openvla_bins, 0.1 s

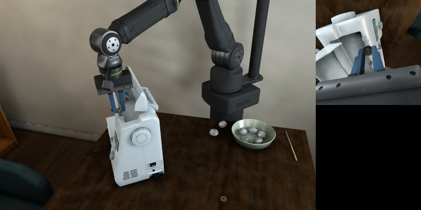R -130 9 826, 8 84 53, -95 23 -21, 18. Camera 726, -8 -84 -53

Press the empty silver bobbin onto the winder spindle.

128 130 129 128 128 128 0
